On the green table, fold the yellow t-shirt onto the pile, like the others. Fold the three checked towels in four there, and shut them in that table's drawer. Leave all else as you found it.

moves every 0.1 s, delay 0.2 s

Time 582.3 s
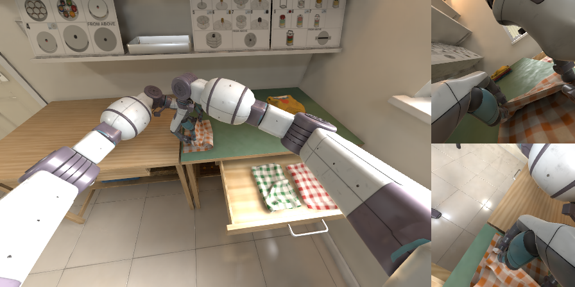C546 R471622376543590505411544490000t523550652i530568654m506568653e571577331 L474625415542590510412543481000t523449651i530428655m506430653e399584302 E491546

R496509499 L498506501500500499500
R496507499500500499500 L498504500
R497505499
hold
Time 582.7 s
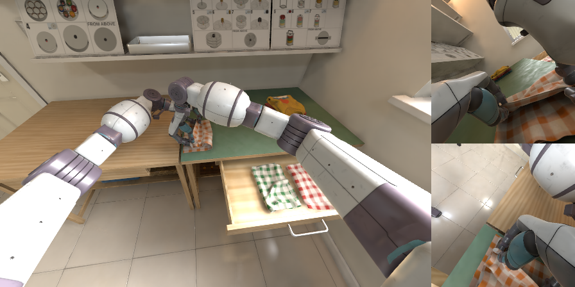C546 R469625376545589505411545490000t523550652i530568654m506568653e568578331 L472627415544589510413545481000t523449651i530428655m506430653e400586301 E491546

L500500501
hold
hold
hold
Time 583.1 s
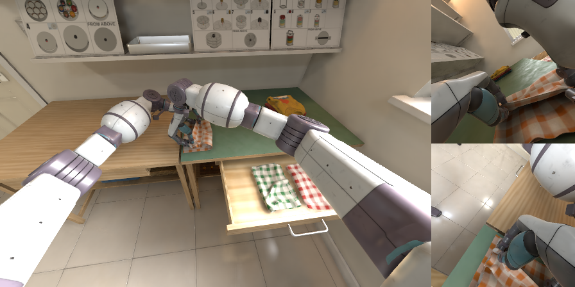C546 R468626376546589505412546490000t523550652i530568654m506568653e566578331 L472628415544589510413545481000t523449651i530428655m506430653e400587301 E491546

hold
R499499500 L499499500t500490496m500503499
R499498501t500509497i500493497m500498499 L499499499500499499500t500494498i499508497m500501500
R498498501t499499500i500501500m500504501 L498499499t499505501i499501499m500496501
R498498500t499495501i500503500 L498499499t499508502i500499500m500497501
R498498500t499491501i500506500m500507501 L498497499t499512502i500494501m500494501
